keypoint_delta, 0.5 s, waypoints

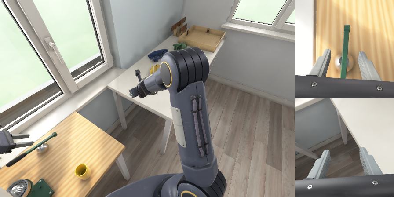R -74 590 589, -36 75 55, 84 0 54, 53. L -627 674 321, 43 77 48, 74 0 -67, 50. Base. Camera 801, 0 74 67, 100 0 0

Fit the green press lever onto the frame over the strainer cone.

R500500500 L508570504485500512513500486 B500500500
